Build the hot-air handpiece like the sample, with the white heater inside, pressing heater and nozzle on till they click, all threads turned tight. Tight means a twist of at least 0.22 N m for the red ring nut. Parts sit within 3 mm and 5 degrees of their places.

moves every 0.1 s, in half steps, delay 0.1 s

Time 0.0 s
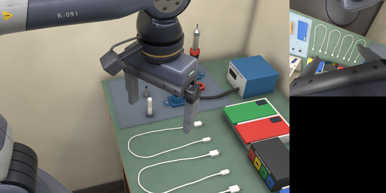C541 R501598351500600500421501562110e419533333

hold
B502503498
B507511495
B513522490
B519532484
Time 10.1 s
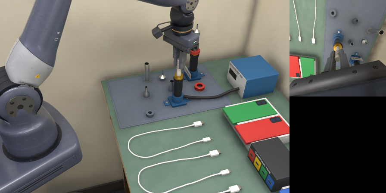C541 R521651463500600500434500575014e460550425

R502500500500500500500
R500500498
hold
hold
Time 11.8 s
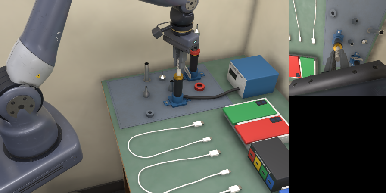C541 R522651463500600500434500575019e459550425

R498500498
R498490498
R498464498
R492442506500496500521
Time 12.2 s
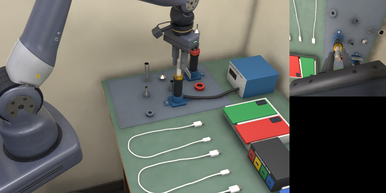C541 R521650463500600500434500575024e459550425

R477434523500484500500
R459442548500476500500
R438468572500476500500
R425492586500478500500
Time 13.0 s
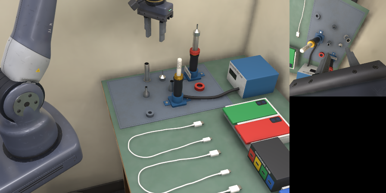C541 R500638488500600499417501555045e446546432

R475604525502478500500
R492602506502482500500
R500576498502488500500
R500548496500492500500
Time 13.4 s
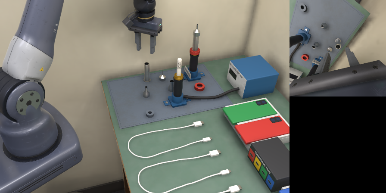C541 R494660495500600500408501540045e450553443

R500520496
R500504498
hold
hold
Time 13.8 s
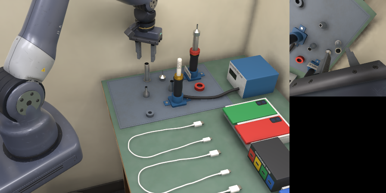C541 R494665495500600499408501538045e451555444

R500514500502500502488
R500530504
R500536502
R500534500
R500534498
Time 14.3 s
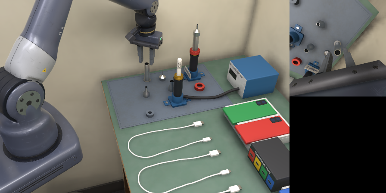C541 R494671496499600500408499538033e454558447

R500528498
R500516498
hold
hold
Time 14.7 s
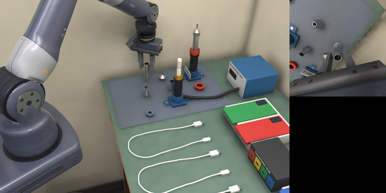C541 R494676496500600500408500538033e455560448

R498498498500500500467
hold
hold
hold
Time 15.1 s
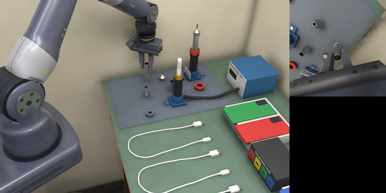C541 R494676496500600500407500538021e455560448

hold
hold
R500476496
R500450496
R502420496
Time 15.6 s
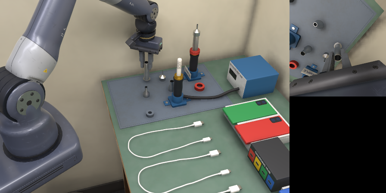C541 R494673496500600500407500538020e455559447

R504400494
R507388490
R509388485
R515390481
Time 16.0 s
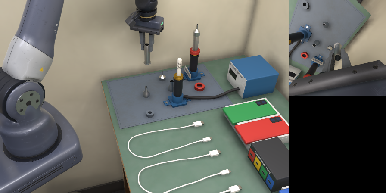C541 R495649494500600500408500538020e448549438

R523392473
R534402458
R547416441
R558446427
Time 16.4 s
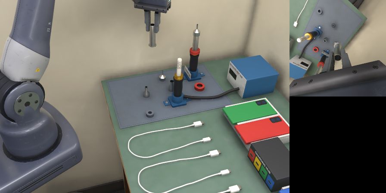C541 R501630487500600500408499538020e445545431

R566474416
R567492416
R564498420
R549504437
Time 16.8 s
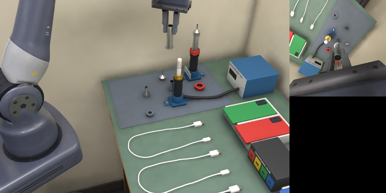C541 R517624468499600500408499538020e450544422

R530506460
R515504481500500498500
hold
hold
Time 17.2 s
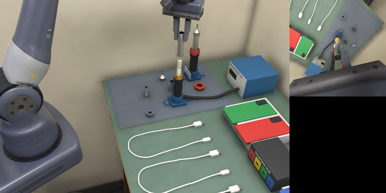C541 R522625463500600500408500538020e452544421

hold
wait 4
R498502498
R498506498
R498510500
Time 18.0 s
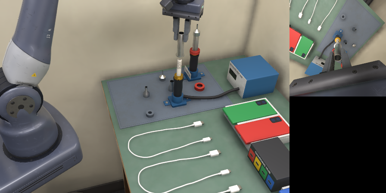C541 R521626463500600500408500538020e452544421

R498510500498500500500
R498510498
R498510498
R498510498
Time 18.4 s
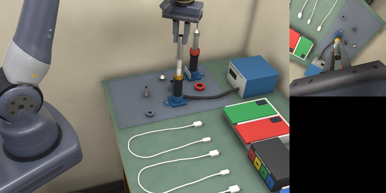C541 R521629463500600499408500538020e453545421

R500510498
R500510498
R498510498
hold
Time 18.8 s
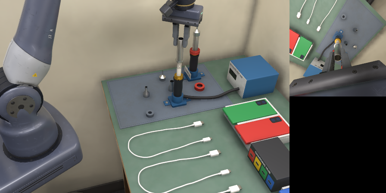C541 R521631463500600499408500538020e453545422

hold
hold
R500514498
R500532498
R498544498
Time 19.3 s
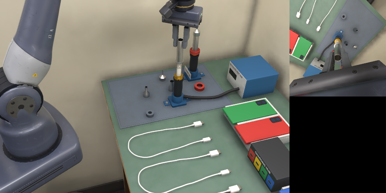C541 R521634463500600499408500538020e454546422

R498544500
R500540500
R500532498
R498522496
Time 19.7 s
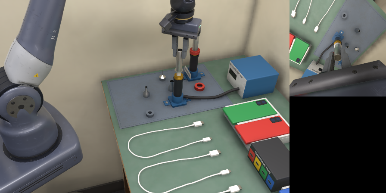C541 R521643463500600499408500538020e457548424

R498516498500500500510
hold
hold
hold
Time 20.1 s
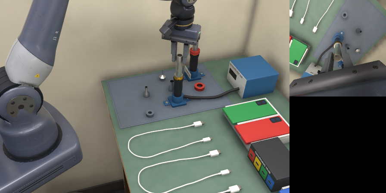C541 R521646463500600499408500538030e458549424

hold
hold
R500472498
R504446502502496500524
R523440519502468500500
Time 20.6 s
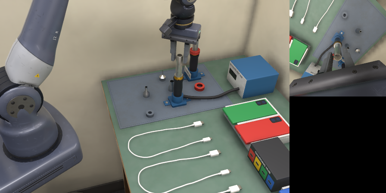C541 R522642463500600499407500538030e456547423

R548450537502440500500
R571480556500432500500
R582516566500434500500
R567564554500434500500
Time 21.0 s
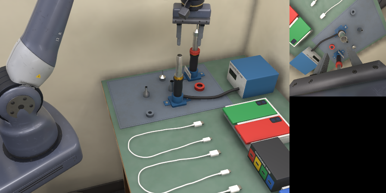C541 R531634471500600500400500503054e462553428

R546600538502434500500
R527618523502436498500
R517624513502440498500
R508622506502446498500
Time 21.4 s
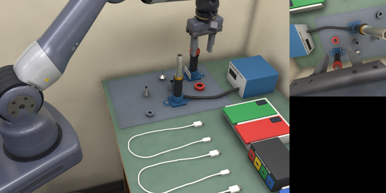C541 R543656481500600500413500450054e477572438

R504616502502450498500
R500592500500460500500
R498562500500474500500
R498532498500486498500
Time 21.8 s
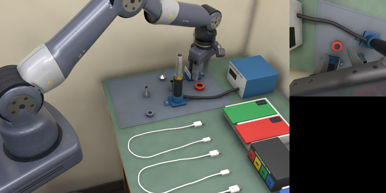C541 R544677482499600500433500426054e481581441

hold
hold
hold
R502514500502500500496
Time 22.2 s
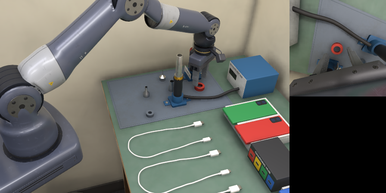C541 R544681482500600500438500422054e482582441

R504528500
R504532498
R500528498
R498516498
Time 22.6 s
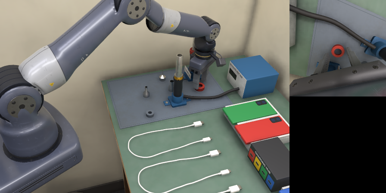C541 R545686482500600501438501422050e483586442

hold
hold
R500500500500500500460
R500500500500500500460
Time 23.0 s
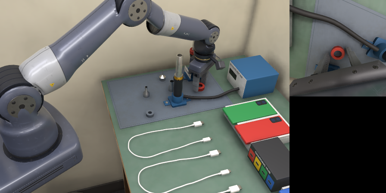C541 R544688482500600501438501422050e484587442

R498498498500500500460
R498498498500500500462
hold
hold
hold
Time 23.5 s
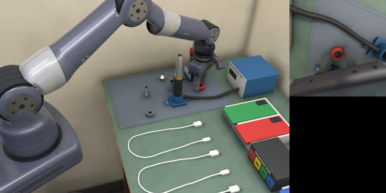C541 R544689482500600500438500422037e484587442

hold
R500474498
R500446498
R498418498
R498404496500498500500
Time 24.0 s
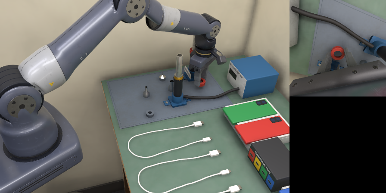C541 R544679482500600500438500422037e481581441

R496390496500494500500
R494386494500492502500
R489386491500490502500
R485388487500484500500
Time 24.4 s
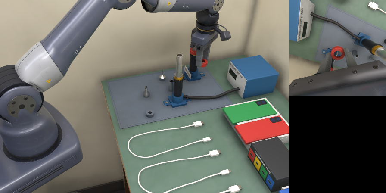C541 R543658481500600501441500419037e477573438

R479386481500476500500
R469392474500464500500
R452420461500446500500
R435448447500428500500
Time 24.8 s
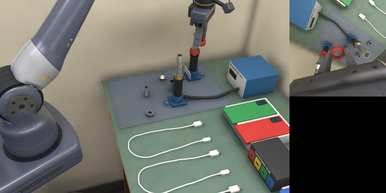C541 R536633475500600501468501405037e466557430

R429480444500420500500
R433502446500420500500
R452520461500438500500
R471524476500460500500
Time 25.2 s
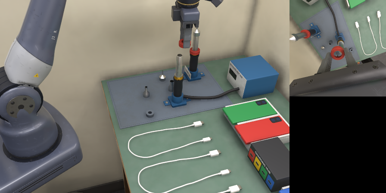C541 R524631465500600501518501402037e456548424

R487516489500480500500
R496506496
hold
hold
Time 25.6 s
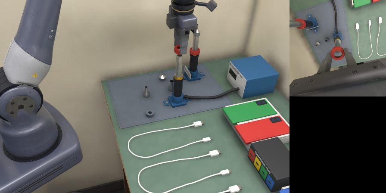C541 R521635463500600501531501405037e454546422

hold
R500502500
R500508500
R498510500498500502500
R498510498
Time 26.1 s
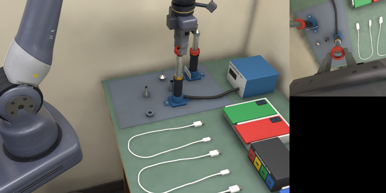C541 R521636463499600500531500405037e455546423

R500510498500500500500
R500510498
R498510498
R498510498
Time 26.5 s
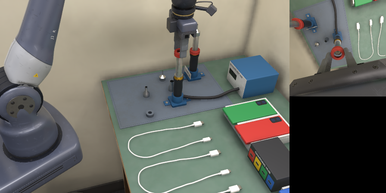C541 R521638463499600500531500405037e456547423

R498510498
R500510498
R500510500
R498510500
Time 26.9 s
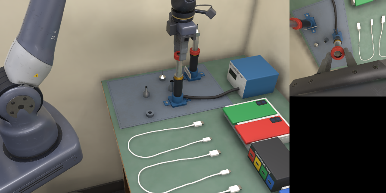C541 R521641463499600500531500405037e456547423

R498510498
hold
hold
hold
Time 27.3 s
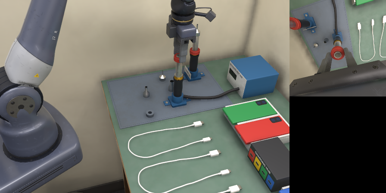C541 R521643463499600500531500405037e457548424

R498518498
R500536498
R500548498
R498548498
R498544498
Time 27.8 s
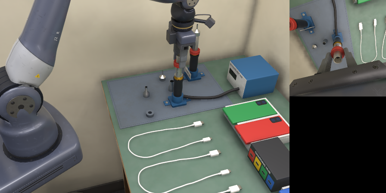C541 R521651463499600500531500405037e460551426

R498538498
R500528498
R500516500500508500500
R498508500500550500500
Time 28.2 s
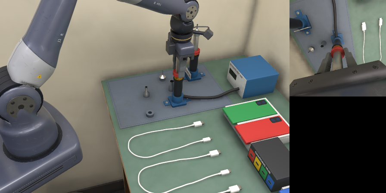C541 R521658463499600500531500405037e462552427

R498502498500594498500
R498502498500616500500
R498502498500620500500
R498502498500620500500
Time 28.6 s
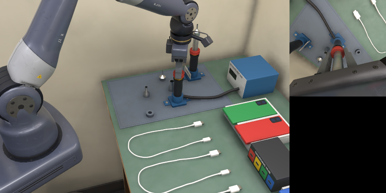C541 R521659463500600501462500407037e462553427

R498502498500620500500
R498502498500620500500
R498502498500620500500
R498502498500622500500
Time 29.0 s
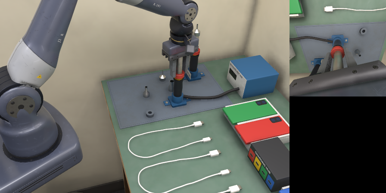C541 R522659463500600501408501460037e462552427

R498502498500622500500
R498502498498620500500
R498502498498618500500
R498502498500620500500
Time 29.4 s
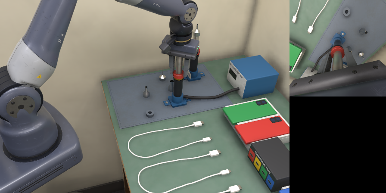C541 R522659463501600500418501557037e462553427

R498502498500620500500
R498502498500618500500
R498502498500620500500
R498502498498620500500
